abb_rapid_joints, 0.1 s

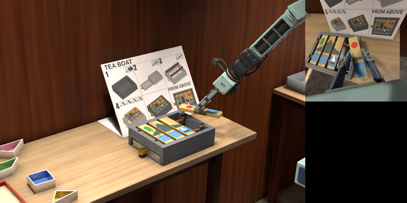R joints 15 21 18 122 75 7 86, 590 75 135, 58 23 -78, 37 -93 1, 39. Torso joints 407. Base. Camera -618 1421 943, 68 -61 -40, -67 -75 1
MoveAbsJ [14.6,20.8,18.4,122.0,74.8,6.6,85.9], vmax, fine, tool0;
g_MoveTo 38.7;
Set_torso [407.1];
Set_base [0.0,0.0,0.0];

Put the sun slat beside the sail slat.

MoveAbsJ [15.4,21.8,27.3,121.9,87.0,-6.1,84.2], vmax, fine, tool0;
g_MoveTo 0.0;
Set_base [0.1,0.1,0.0];
